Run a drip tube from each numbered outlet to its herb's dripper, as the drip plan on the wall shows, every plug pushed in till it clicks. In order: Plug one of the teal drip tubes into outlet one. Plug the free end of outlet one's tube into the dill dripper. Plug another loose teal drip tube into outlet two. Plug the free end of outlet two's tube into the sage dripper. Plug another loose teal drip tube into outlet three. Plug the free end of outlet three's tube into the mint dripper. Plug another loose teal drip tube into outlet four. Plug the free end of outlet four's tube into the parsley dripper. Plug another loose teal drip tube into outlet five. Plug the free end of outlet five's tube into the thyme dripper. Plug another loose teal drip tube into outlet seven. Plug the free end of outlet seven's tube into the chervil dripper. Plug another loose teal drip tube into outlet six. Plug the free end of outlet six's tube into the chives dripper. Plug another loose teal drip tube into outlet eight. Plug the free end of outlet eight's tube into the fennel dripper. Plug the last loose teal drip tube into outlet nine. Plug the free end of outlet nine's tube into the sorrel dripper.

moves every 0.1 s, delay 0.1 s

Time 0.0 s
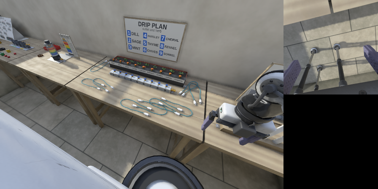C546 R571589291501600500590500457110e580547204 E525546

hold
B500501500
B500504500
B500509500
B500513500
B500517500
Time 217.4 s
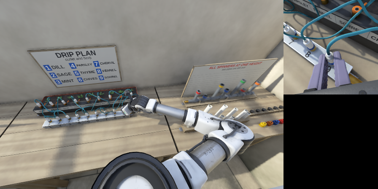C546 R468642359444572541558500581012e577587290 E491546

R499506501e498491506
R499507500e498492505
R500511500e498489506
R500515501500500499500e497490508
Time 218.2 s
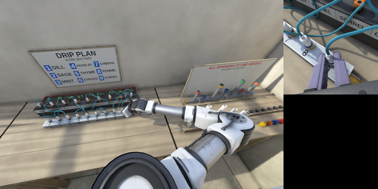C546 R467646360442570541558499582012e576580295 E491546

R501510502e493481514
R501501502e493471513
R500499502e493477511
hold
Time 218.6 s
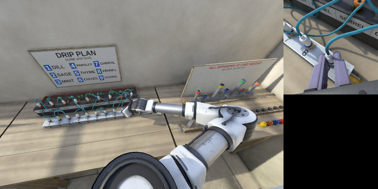C546 R468646359443572540558500582012e575572297 E491546

hold
hold
R501499501500500500518
hold
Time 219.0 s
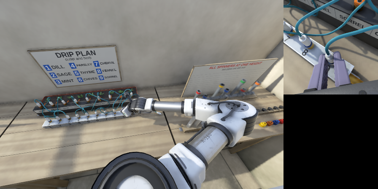C546 R467646359444573539558500582012e574569298 E491546

hold
hold
R500499501
hold
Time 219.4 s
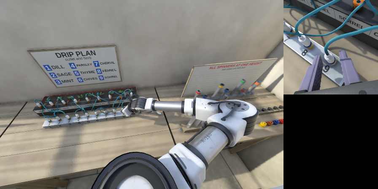C546 R468646359444573539558500582030e574569298 E491546

hold
hold
R509488495
R519476491499501498500e507466481
R534469493493505490500e501448481
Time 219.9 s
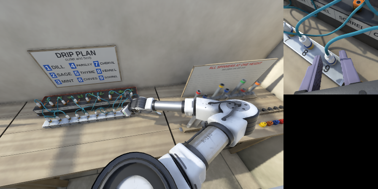C546 R469644359444573539558500582030e574566297 E491546

R545470498485510481528e493445488
R553479501477513475500e489466501
R557491503472515472500e491496515
R558497504469516472500e485505528
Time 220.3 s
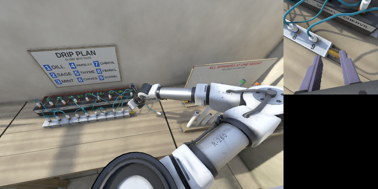C546 R487633358469590529568500573031e573547292 E491546

R556500504468516473500e480510536
R556503504466516474500e474508540
R556508504465516476500
R552519505465515480500
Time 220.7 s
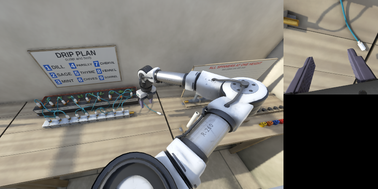C546 R511633359508599486584501555058e565551305 E491546

R546529504469513484500e467528541
R531533503478509489500e473528531
R515529501488505493500
R505518500
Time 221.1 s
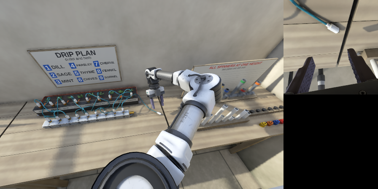C546 R530642361522580444593501538058e553560320 E491546

hold
R501502500500500499500
R500501500
hold
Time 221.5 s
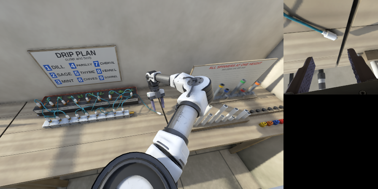C546 R531647361523577440593500536058e551564322 E491546

hold
hold
R500511497500500500492
R501521494
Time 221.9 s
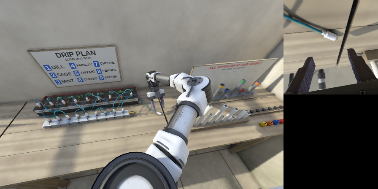C546 R531647361524577440593499536058e551564322 E491546

R501526493
R501524496
R500519498
R500512499
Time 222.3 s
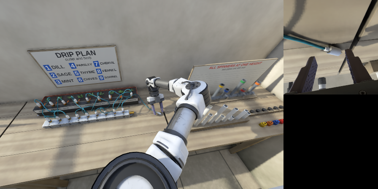C546 R532658358524576440593499536050e551569323 E491546

hold
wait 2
R500502500500500500460
R500502500500500500460
R500502500500500500460
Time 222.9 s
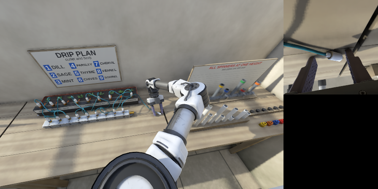C546 R532660358524576440593500536050e551571323 E491546

hold
R500502500500500500460
R501502500500500500469
hold
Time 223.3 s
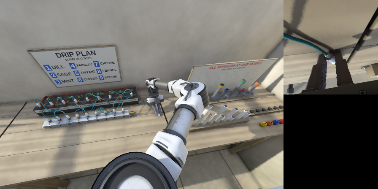C546 R532659359524576440593500536013e551571323 E491546

hold
hold
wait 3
R498489501503500501500
R495474502506501502500
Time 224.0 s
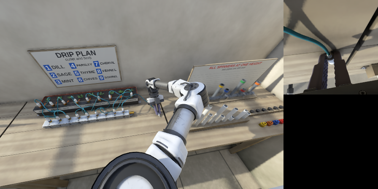C546 R531659358524576440593500536012e551571323 E491546

R486461505511502504500
R477457507516502507500
R470456510521503508500
R467458512525504509500
